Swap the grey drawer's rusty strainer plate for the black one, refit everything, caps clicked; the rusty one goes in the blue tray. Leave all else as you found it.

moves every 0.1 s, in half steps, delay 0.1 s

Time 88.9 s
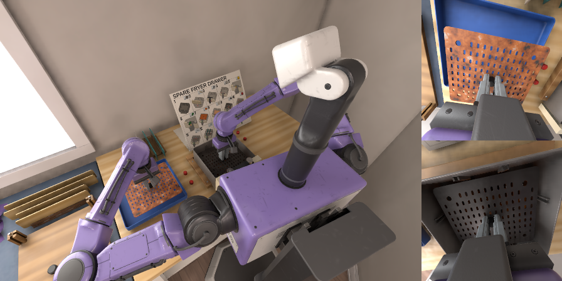C546 R510685402500600499584500554013e583589411 L434679357500600501584499555013e425641274

hold
L498504499
hold
hold
R502502501 L493512517
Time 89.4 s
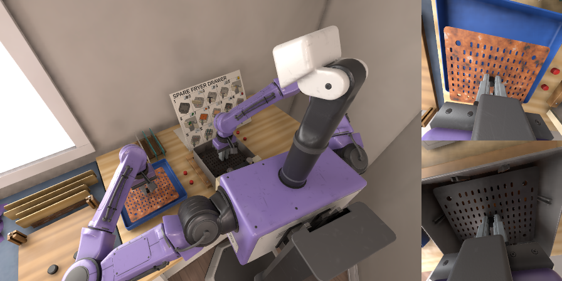C546 R511685402500600499584500554013e583589411 L432682356500600500584500555013e425642274

R502506501 L489528533
R502512501 L487552538
R500516500 L489564530503500499500
R501520498 L492554516
R501520498 L497530505
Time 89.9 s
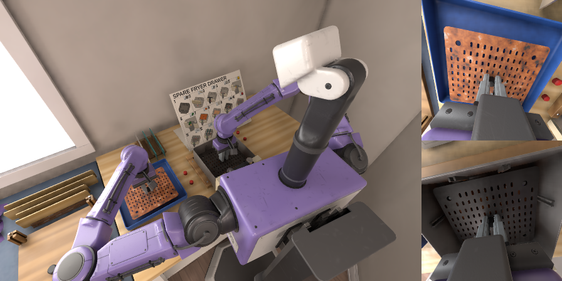C546 R511688402500600499584500554013e582590412 L430692362500600500584500555013e422635279

hold
L502502501
L502500501
hold
hold
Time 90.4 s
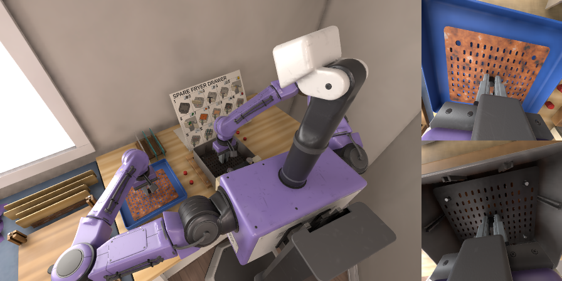C546 R511690402500600499584500554013e581590412 L430694363500600501584500555013e422634279

R501500498500500500515 L500500500500500500515
hold
hold
hold
R500488500 L502488501
R500466500e513488498 L502470501
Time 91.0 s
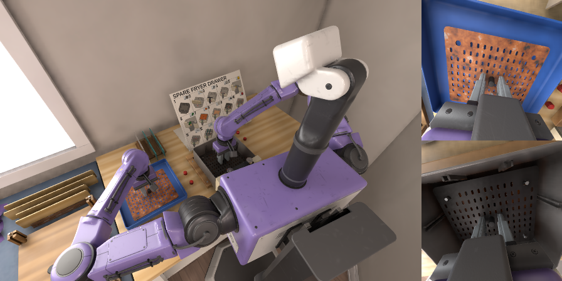C546 R511690402500600499584500554028e581590412 L430694363500600501584500555028e422634279

R503434504502502501500e529474493 L505440503500498500500
R510404512502508501500e543462487 L512414507500496500500
R524398528500518500500 L527414517500488500500
R539414550498530499500 L545438530500474500500
R551442570498540499500 L560470541498462499500
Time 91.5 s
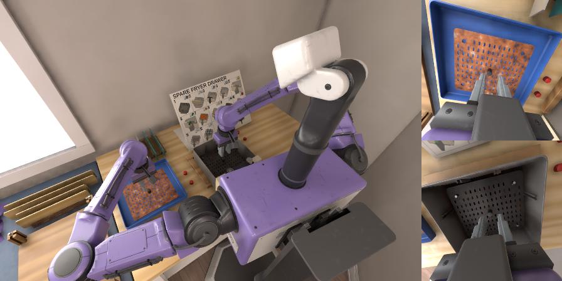C546 R513673405500600500588500548028e591583409 L433680364500600501581499559028e420627282

R558466583500546500500e563484497 L564490545498456499500e492404563
R563484587500548500500e560494502 L564502545498456499500
R564498585501548498500e554500504 L564508545501456498500
R564508585501548498500e546504504 L563514544501456498500
R562520584501546498500e539508507 L563516544501456498500
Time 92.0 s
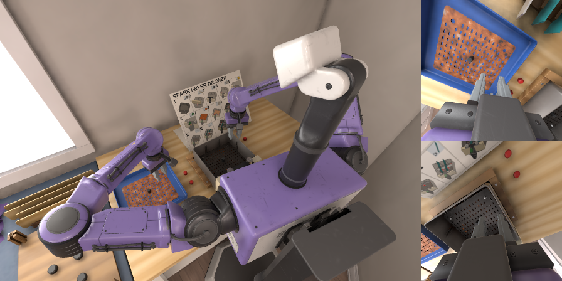C546 R526667422500600500599500515028e604581409 L447678374500600500558500581028e420607298

R561530582500546500500e534514509 L561520543501454498500
R558544578500546500500e526518511 L561522543503454499500
R551562570500544500500e514524516 L559528542503456499500
R542582558501538498500e501532523 L558534540501456498500
R530590538503528499500 L548540534501464498500
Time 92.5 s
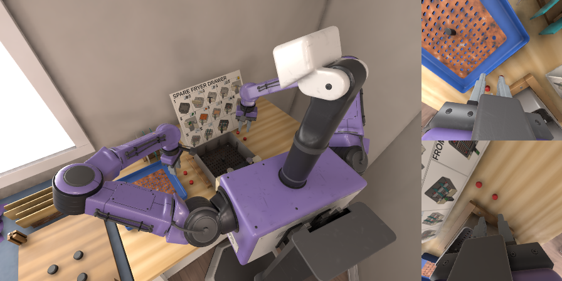C546 R539677440500600499598500480028e609586412 L460683383500600500527500596028e424597316

R517580520 L534544525500474500500
R505554507 L521536516
R500526500
R499508497500500500500
hold
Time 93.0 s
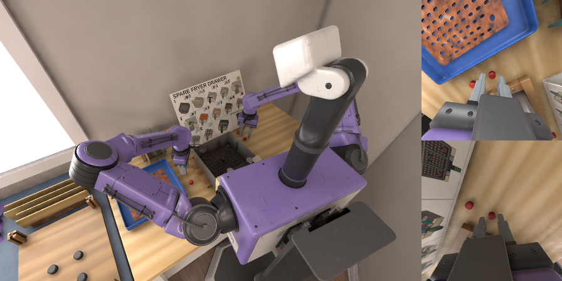C546 R542690444500600500596500471028e607590415 L466690388500600500513501599028e427595325

L500500500
hold
R500506500 L499508502
R499518497 L500522500501498498500
R499530497 L500532500
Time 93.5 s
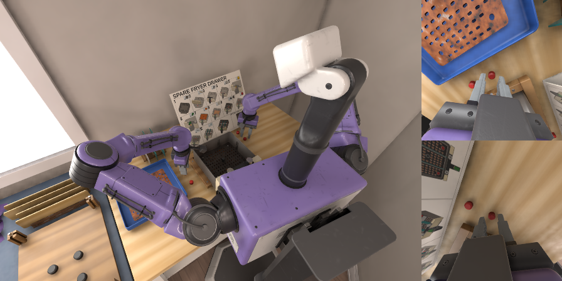C546 R542691443500600500596500471028e606590415 L466691388500600500513500599028e427595325

R499536497 L499534502
R500530500e495518509 L499528502
hold
hold
hold
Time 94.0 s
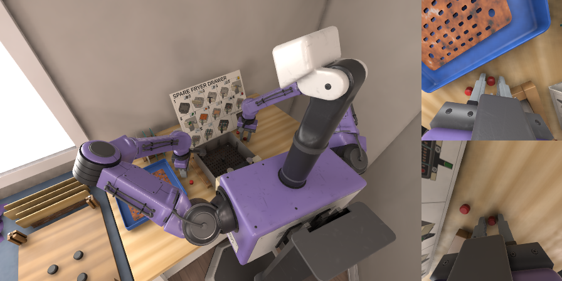C546 R542697443500600500596500471028e605593417 L466697388501600500512500599028e427598328

L501500498
hold
R500500500500500500472 L500500500500500500472
hold
hold
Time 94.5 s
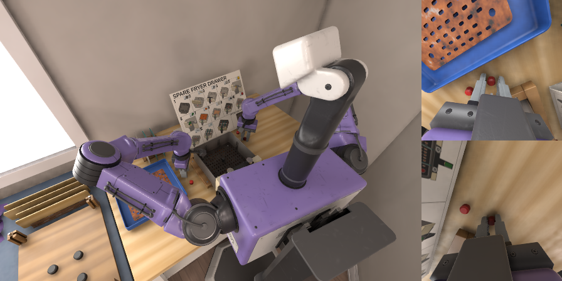C546 R542697443500600500596500471017e605593417 L466697388501600500512500599017e427598328

hold
R500488500 L500490500
R500468500 L500472500
R498440490 L502442501
R496416473e523456474 L502412501e504466466
R493402449e526446464 L513394509e513460475
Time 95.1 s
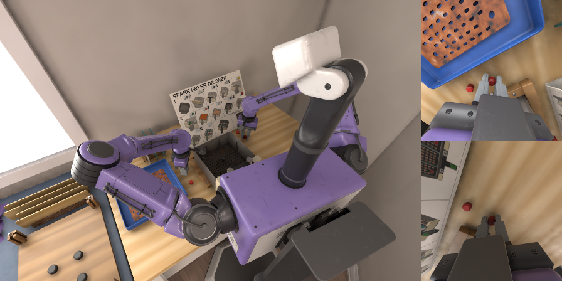C546 R541690442500600500596500471017e607588414 L466690388501600500512499599017e428594324

R490404425e524442458 L532394526e527454501
R488414406e516442452 L553406546e543452534
R487424396e513444450 L570420560e554454556
R485432391e506448449 L579440569e559464569
R484440385e502452449 L584466571500502500500e562476580
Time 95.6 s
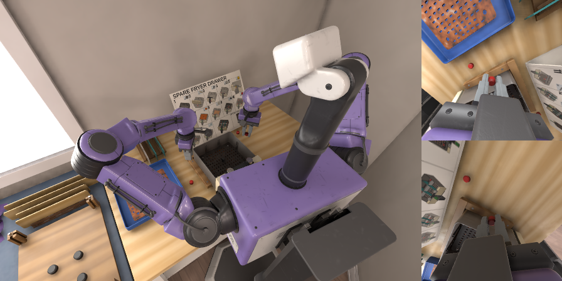C546 R539670424500600501596500471017e611575404 L476669396500600500512500599017e437584330

R484460381e494458456 L569510559e549498575
R482490380e481468463 L540560535e526520561
R486534402e465482481 L515584515e506530544
R489576440e449502507 L501580503e499530529
R494594472e446514521 L498554499e495520518
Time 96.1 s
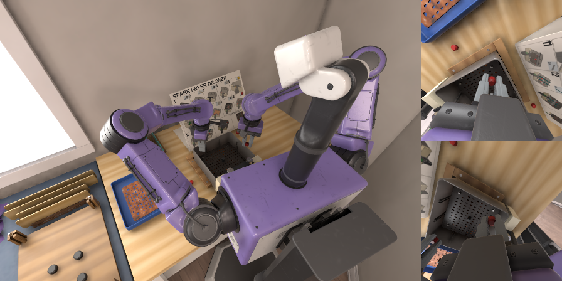C546 R536667401500600501596500471017e606569397 L487676405500600500513500599017e443587344

R497584492e454518523
R501556498 L500510500
hold
hold
hold
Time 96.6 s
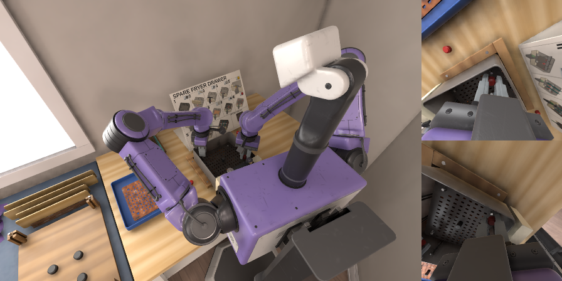C546 R535681399500600500596500471017e599572400 L487681405500600500513500599017e443588344

R500500500
hold
hold
hold
hold
hold
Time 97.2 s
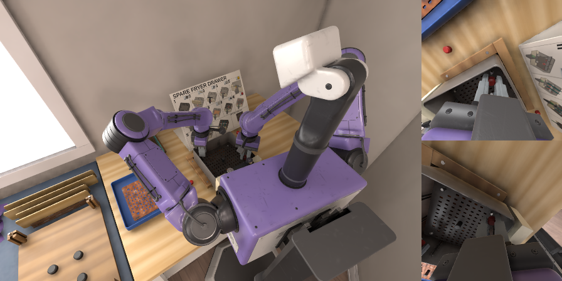C546 R535681398500600500596500471017e599572400 L487681405500600500513500599017e443588344

R500514500 L500514500
R499526497 L500526500500498500500
R499536497 L500536500
R499536497 L500536500
R500532500 L500532500
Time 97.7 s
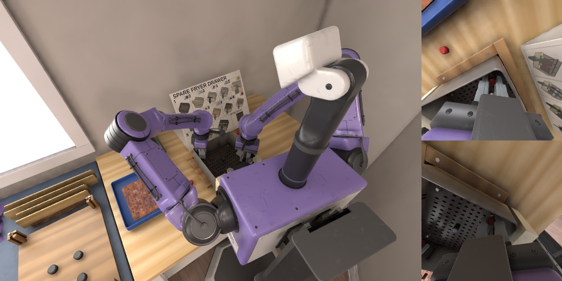C546 R535686398500600500596500471017e595573401 L486686405500600500512500599017e443590347

R500524500 L500524500
R500514500e495508509 L501514498
hold
hold
L500500500
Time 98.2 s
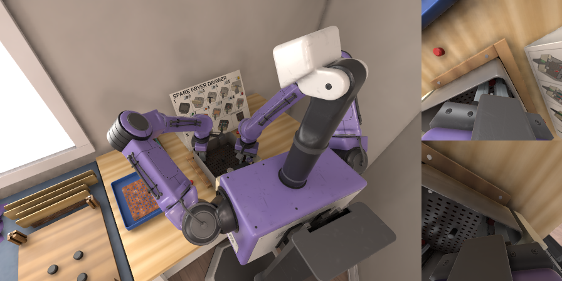C546 R535690398500600500596500471017e593575402 L486690405500600500512500599017e444591348

hold
R502502501 L500502500
R502510501 L500508500e495512504
R502518501 L500518500
R500524500 L500522500
R502526501 L500528500
R502528501 L500528500
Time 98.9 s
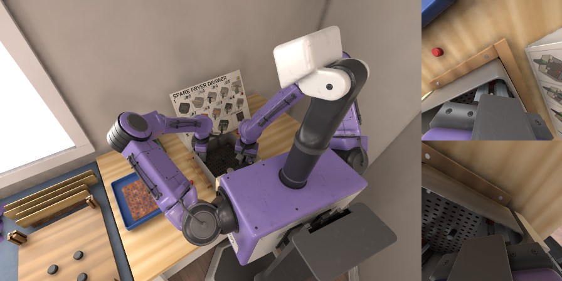C546 R535691398500600501596500471017e592575403 L486691405500600501512499599017e443592348

R502524501 L500524500
R502510501 L500512500
R502500501 L500502500
R502498501 L500498500
hold
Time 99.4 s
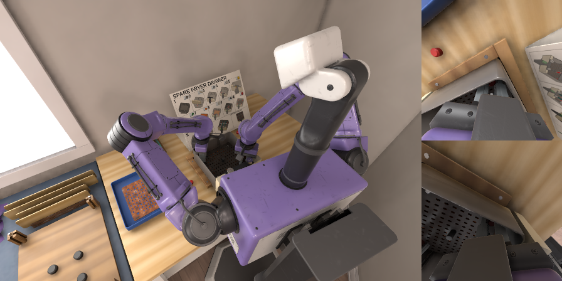C546 R535691398500600500596500471017e592575402 L486691405500600500512500599017e443592348

hold
hold
R502498501500500500511 L500498500500500500511
hold
hold
hold
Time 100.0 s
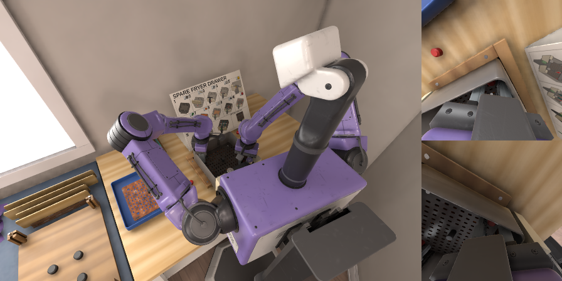C546 R535691398500600500596500471028e592574402 L486691405500600500512500599028e443592348

R500488500 L501490498
R500466500 L501472498
R500434500e547482488 L500440500e498478478
R501402498e565476480 L500410500e497468467
R501380503500496500500e574476476 L500388496e498460456
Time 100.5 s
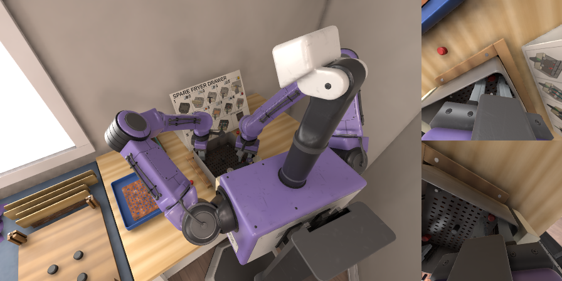C546 R535681398500600500596500471028e599572400 L486682405500600500512499599028e443588345

R500372513500490500500e573480473 L497380489e499456450
R498384538498478499500e563494488 L488398467e490462438
R499410567498466499500e546514511 L474434434e471476422
R497446596499458497500e528532533 L463482408e456496411
R495484613501454498500e512544547 L457524396e448514409
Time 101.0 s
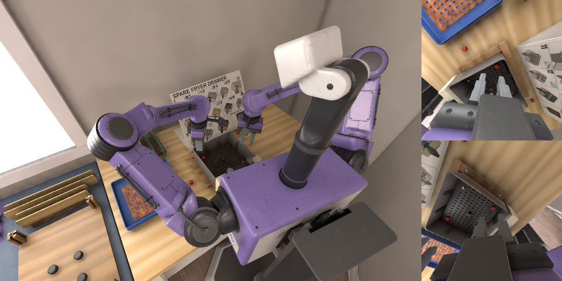C546 R535658408499600500599501488028e612572399 L483663396500600501512499599028e438581329

R495514622501454498500e499554554 L457554396e449530421
R495536622500454500500e491558556 L461574403e450540431
R497550618500452500500e486564556 L469590421e458544455
R498560612502452501500e484566552 L481604445e471544491
R498568607503452499500e481570549 L491598470e482536518
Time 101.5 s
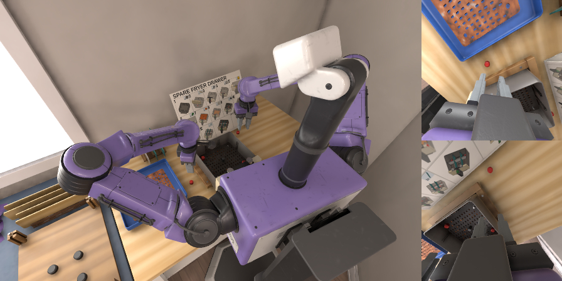C546 R534665434500600499597501524028e611584411 L475679377500600501512499599028e428589316

R499576606503454499500e478572547 L498580487e491526529
R499586597503456499500e475574543 L500550496e497516523
R497594587502462501500e472576537 L501526498e500508513
R498592564502472501500e473568529 Le500504504
R498580538e481550519
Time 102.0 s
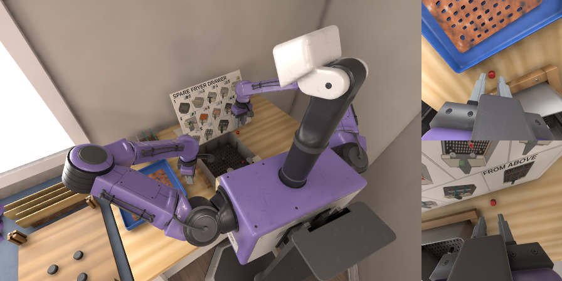C546 R534683454500600499585500552028e605600420 L474690375500600500512500599028e427593320

R499556515e487530511
hold
R500510500
hold
hold
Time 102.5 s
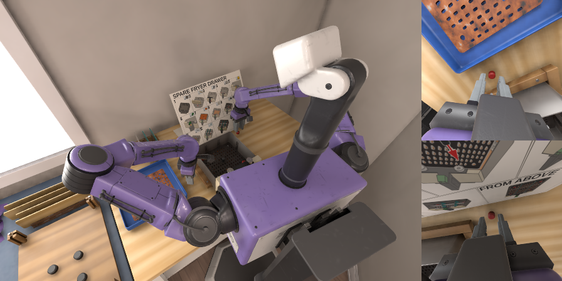C546 R534690456500600500584500554028e604604422 L474690375500600500512500599028e427593320

hold
R500514500 L499512502
R500528500 L497526501
R500538500500498500500 L497534501
R499534502 L498534499499502502500
R500522500 L501522498
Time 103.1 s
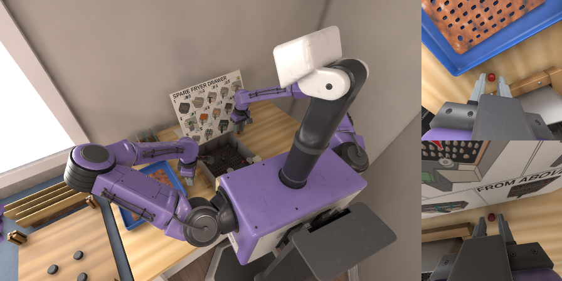C546 R534694456500600500584500554028e603606422 L474694375500600500512500599028e427594322

hold
R501502498
L500500500
hold
hold
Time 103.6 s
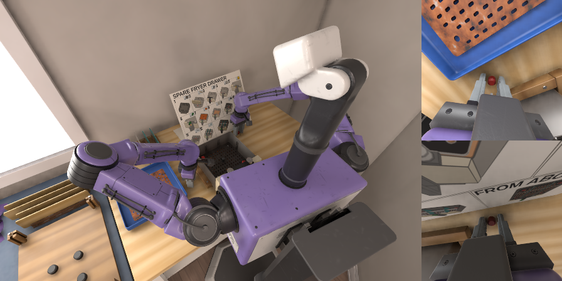C546 R534697456500600500584500555028e603607423 L474697375499600500513500599028e427595324

hold
R500500500500500500472 L500500500500500500472
hold
hold
hold
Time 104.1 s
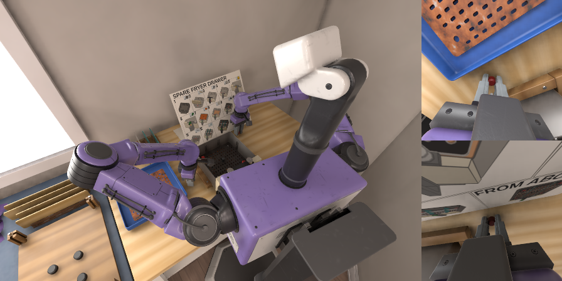C546 R534697456500600500584500555017e602607423 L474697375499600500513500599017e427595324

R500486500 L500488500
R500464500500502500500 L500468500e497494480
R497438494500510500500e509472491 L503440499e500484466
R491418482500524500500e508458484 L509410500e504472457
R486408470500536500500e504446480 L527394501e517456468
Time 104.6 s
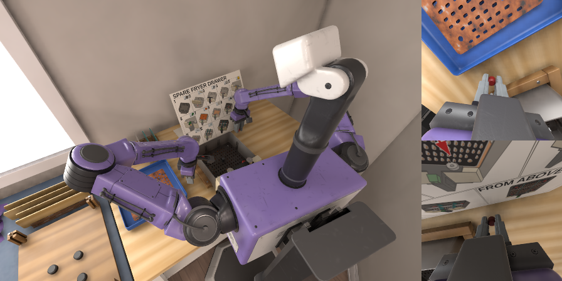C546 R533688455500600500587500550017e604602421 L475688375500600500513500599017e427592319

R481410463500544500500e497440476 L554394506e531444492
R478420457500546500500 L581408509498500499500e546438520
R476428451498546499500 L600422512e557438537
R473434448498548499500 L611442513e565442552
R470438441498548499500 L618464512e570450564
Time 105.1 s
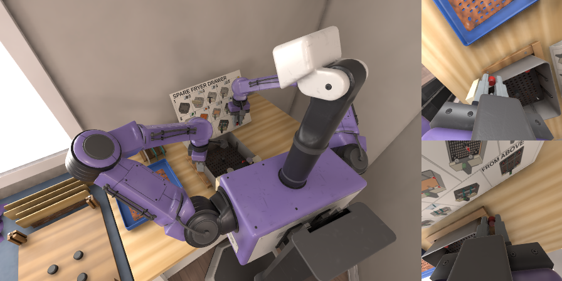C546 R528670445500600500598500517017e602590415 L491668377499600500512500599017e438579322

R466444435500548500500 L599506509e565468570
R465452430500546500500 L561560505e559480567
R463474429499546502500 L526586502e547490556
R461506428499546502500 L506582501e543492543
R468548440500538500500 L500554500e532492526
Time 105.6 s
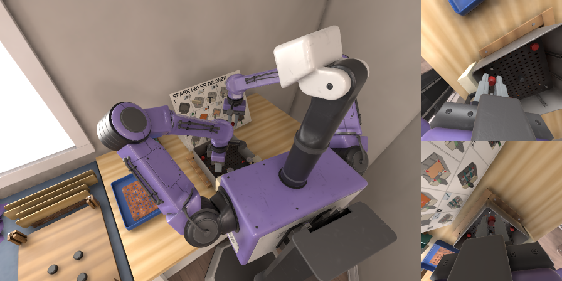C546 R520662430500600500598500481017e596579407 L504678378500600499512501599017e451574336

R481588463500524500500 L500528500
R492602485
R497590496
R500560500e487524516
R500530500
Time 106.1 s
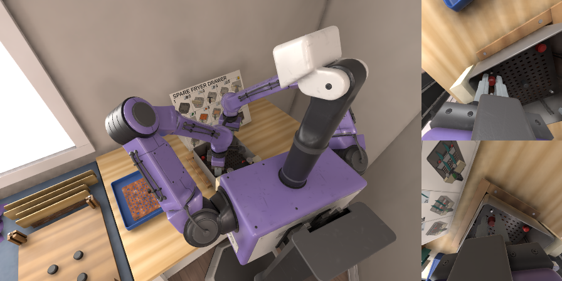C546 R517680425500600500596500471017e588583409 L504681379500600500512500599017e453573338

hold
hold
hold
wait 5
R502512501 L498514499
R502526501 L496526500
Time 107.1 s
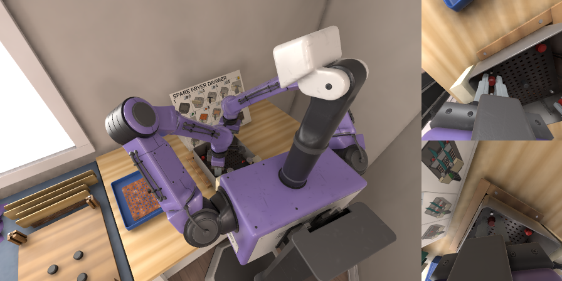C546 R517681425500600500596500471017e588584410 L504681378500600500512500599017e453574338

R500536500 L496536500e519500519
R500536500 L498536499e530494520
R500530500 L500532500
R500524500 L503524499503500499500
R501516498 L500514500
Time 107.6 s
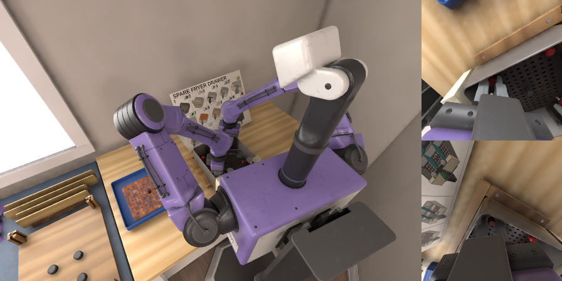C546 R518688425500600500596500471017e586587411 L504688378500600500512500599017e458573342

hold
hold
hold
L500500500
R502500501 L500502500
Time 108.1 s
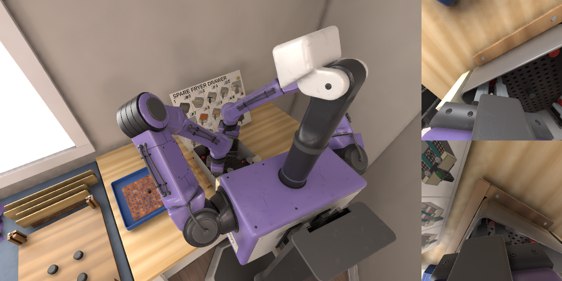C546 R518690425500600500596500471017e585587411 L504690378501600501512499599017e458574343

R502508501 L500510500
R502516501 L500518500e520498513
R502524501 L500522500e527496517
R502528501 L500528500e531498519
Le523504517
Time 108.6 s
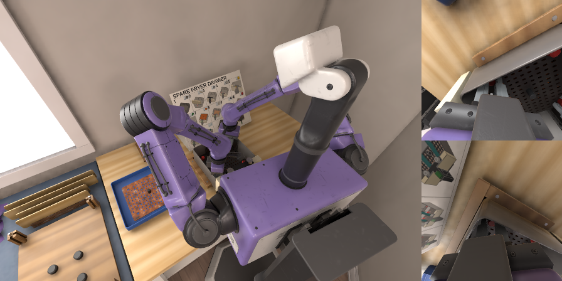C546 R517691425499600501596501471017e585588412 L504691378500600502512498599017e461572344

hold
R502514501 L497510501
R502502501 L497500501
R502500501 L497498501
hold
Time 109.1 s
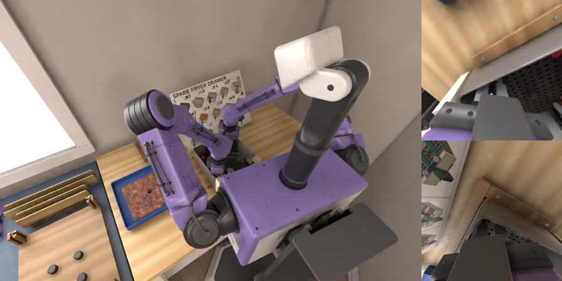C546 R517691425500600500596501471017e585588411 L504691378501600501512499599017e462572343

hold
hold
R500500500500500500500 L500500500
hold
hold
hold
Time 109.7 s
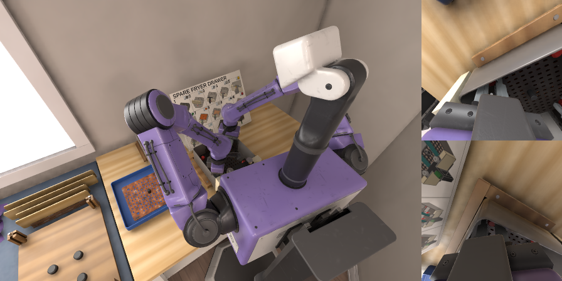C546 R517691425499600501596501471017e585588411 L504691378500600501512499599017e462572344

R500500500500500500511 L500500500500500500511
hold
hold
hold
R500492500 L500490500
R500472500498500499500 L500468500
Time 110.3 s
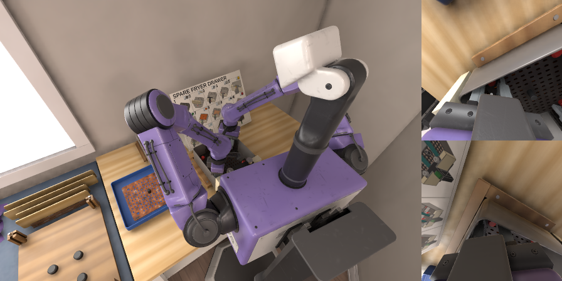C546 R517691425499600501596501471028e585587411 L504691378500600501512499599028e462572344

R502444501 L498438499e475486453
R502412501 L499406497e466480432
R504388500 L496384500e461480419
R510376498501498498500 L488376505e464484418
R524384501500492500500 L467390515497504501500e461496428
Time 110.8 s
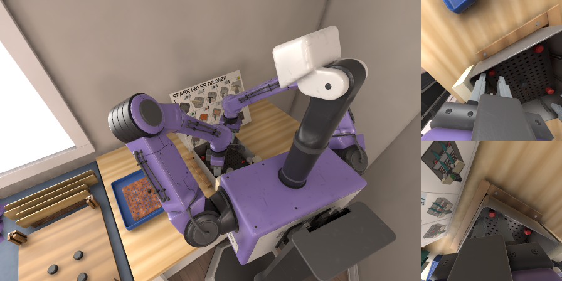C546 R518674426499600500596501471028e592580407 L503674379500600501512499599028e455568329

R546410506500476500500 L430428531497512501500e449516451
R565438509498464499500 L397466545497520501500e436534471
R575460512499456497500 L376494555500528500500e431548486
R578470514499456497500 L371506556499534502500e434554492
R580476511499454497500 L369512555499538502500
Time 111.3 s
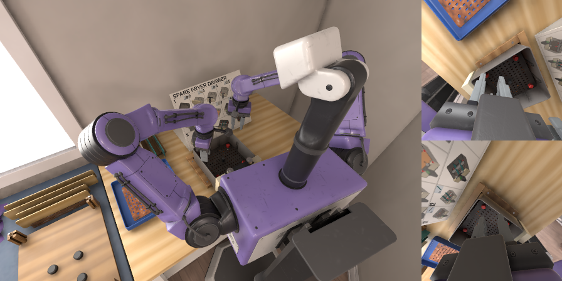C546 R530657427499600500600501492028e609577405 L485661387501600500525499597028e442575321

R583480510500454500500 L370516554499538502500
R585484511500454500500e589526499 L372518555501538503500
R584490512500454500500e587532498 L372522555501538503500
R584494512499454497500e583538496 L371524556501540503500
R584498512499454497500e581540493 L371526556499540502500
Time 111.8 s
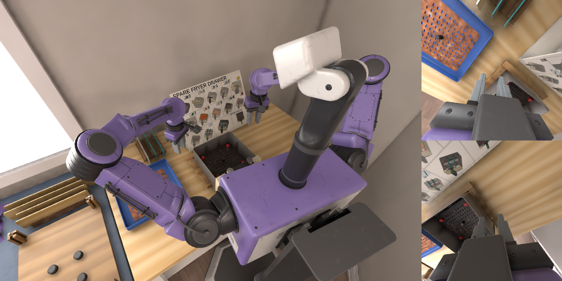C546 R548653429499600500596501527028e629582404 L457665399501600500552500585028e432586323

R587504512499456497500e581546488 L372528555499538502500
R580514511501460498500e572546488 L372530555501538503500
R563526508501472498500e557542491 L373534553502538501500
R542528506501484498500e536532496 L375538554502538501500
R521522502 L377544553501534503500
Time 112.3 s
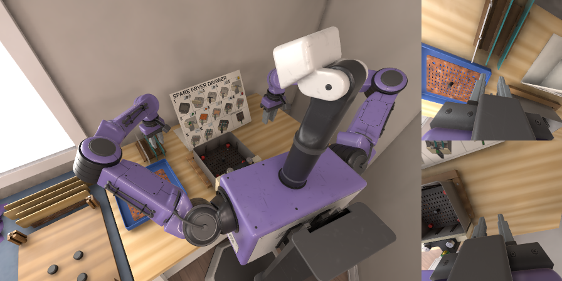C546 R564655431499600501585500553028e643592402 L430671411501600500575499567028e428598330

R506510501 L390548546501526503500
L419546534501516503500
L449538520
L477522510
L491510504
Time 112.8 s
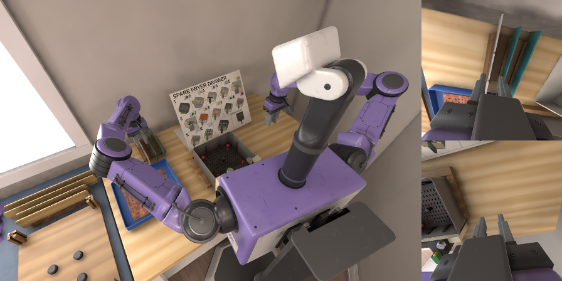C546 R566657432500600500584500554028e644593402 L411680419501600499584500555028e429607340

hold
hold
hold
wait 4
L496518507500502500500
L492536511
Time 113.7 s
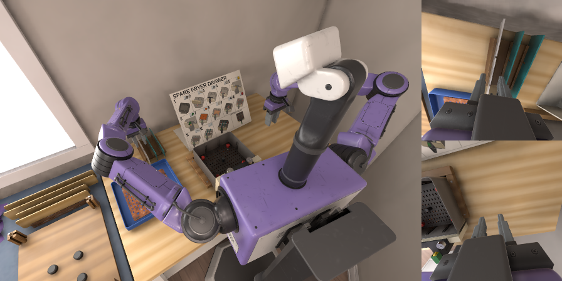C546 R566657432500600500584500554028e644593402 L410680419500600500584500555028e429607340

L490548515
L491544513
L495528509e501524512
Le498514504
L499502502
